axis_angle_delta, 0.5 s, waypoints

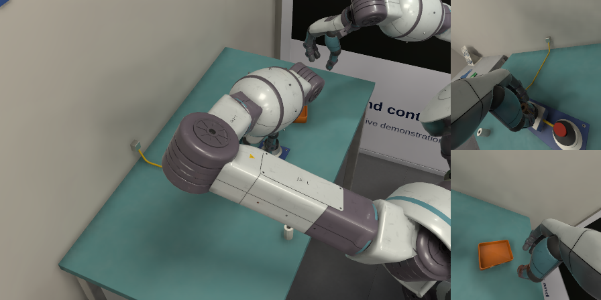R 688 -164 184, 0 0 -100, 100 0 0, 41, tips 22 28 153, 30 88 155, 6 89 154. L 604 175 86, 0 -1 -100, -25 -97 1, 37, tips 23 -29 154, 30 -85 154, 6 -87 154. Camera -91 822 1133, 54 -42 -73, -65 -75 -5

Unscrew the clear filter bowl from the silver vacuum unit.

right position: 0.0 0.0 0.0; rotation: 0.19 0.08 -0.98 0.1; gripper: 4.1; thumb: 0.0 0.0 0.1; index: 0.0 0.0 0.0; middle: 0.0 0.0 0.0
left position: 0.0 0.0 -0.1; rotation: 0.04 0.02 -1.00 5.4; gripper: 4.6; thumb: -0.1 0.4 0.0; index: 0.0 -0.6 0.1; middle: 0.0 -0.5 0.0
